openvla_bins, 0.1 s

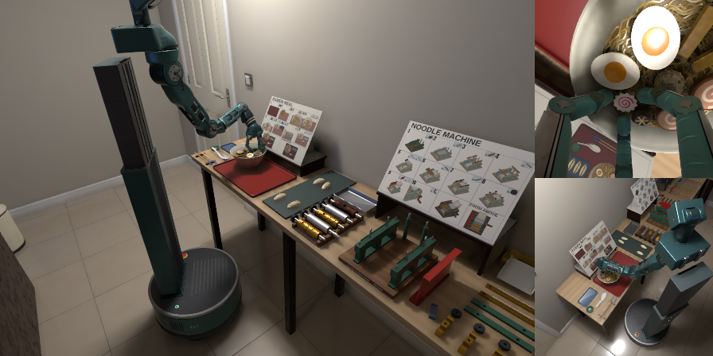R -54 -164 1767, 16 83 53, -72 -26 64, 38, tips 0 -27 153, 25 14 152, -23 13 153. Base. Camera 836, -5 -86 -50

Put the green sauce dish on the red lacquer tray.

127 123 126 128 127 128 66 128 128 128 128 128 128 127 128 128 128 128 128
